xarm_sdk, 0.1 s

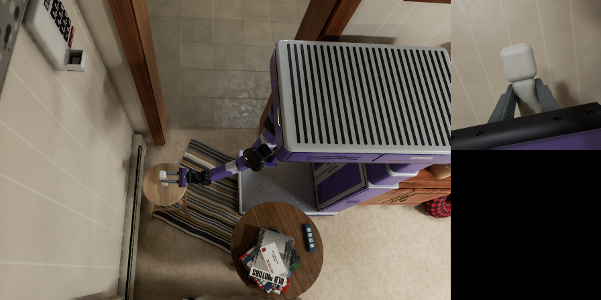R 903 100 600, 100 0 0, 0 -100 0, 35. Camera 697 647 2499, -9 -36 -93, -100 2 9
arm.set_servo_cartesian([902.8, 99.8, 599.8, -57.8, -89.9, -122.3])
arm.set_gripper_position(273)

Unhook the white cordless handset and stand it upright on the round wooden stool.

arm.set_servo_cartesian([903.0, 100.1, 598.3, -75.5, -89.9, -104.7])
arm.set_gripper_position(0)
